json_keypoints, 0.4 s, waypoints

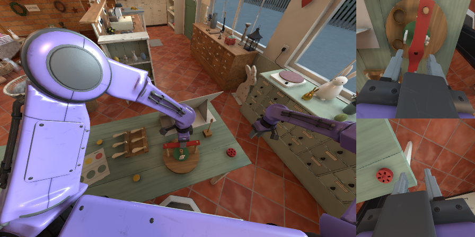R 548 -399 907, 0 0 -100, 25 -97 0, 36. L 420 29 975, 0 0 -100, -97 -24 0, 50. Base. Camera 126 10 1530, 62 8 -78, 13 -99 0
{"right": {"points": [548.3, -398.3, 1027.5, 541.3, -371.6, 907.4, 555.1, -425.7, 907.6]}, "left": {"points": [420.0, 28.6, 1094.8, 385.8, 20.4, 974.8, 454.2, 37.4, 974.8]}, "base": [0.0, 0.0, 0.000]}

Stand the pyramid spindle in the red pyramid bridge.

{"right": {"points": [572.6, -273.6, 1086.5, 566.1, -246.7, 966.5, 579.4, -300.9, 966.6]}, "left": {"points": [467.0, 142.9, 1121.6, 432.6, 135.1, 1001.6, 501.0, 152.0, 1001.6]}, "base": [-0.1, 0.0, 0.000]}
